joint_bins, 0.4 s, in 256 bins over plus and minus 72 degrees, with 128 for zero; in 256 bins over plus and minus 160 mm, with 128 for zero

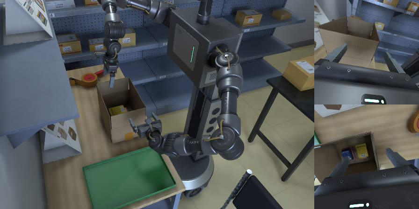R joints 114 18 -118 114 -64 3 6, 507 -145 262, 17 -1 -99, -5 -100 0, 110. L joints 67 57 -106 106 -1 38 -128, 432 150 204, -5 -98 -17, -100 5 0, 110. Torso joints 817. Base. Camera 807 938 1123, -36 -63 -68, -89 45 6

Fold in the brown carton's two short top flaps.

125 127 127 127 129 125 128 254 127 126 128 128 128 126 128 254 128 128 128 128
